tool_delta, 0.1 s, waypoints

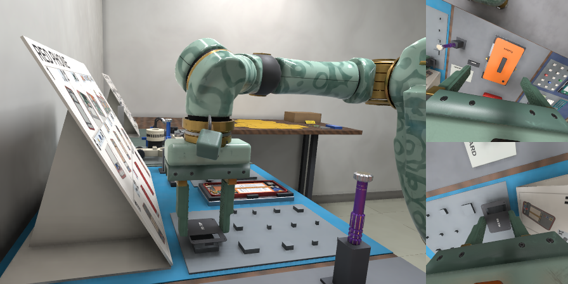R -4 191 401, 0 100 0, -97 0 -26, 50. L 231 -13 150, 0 100 0, 40 0 -91, 110. Base. Camera 221, 1 18 98, 100 -5 0

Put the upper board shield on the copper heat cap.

R492498488500500501497 L500500500500500500500 B500501500
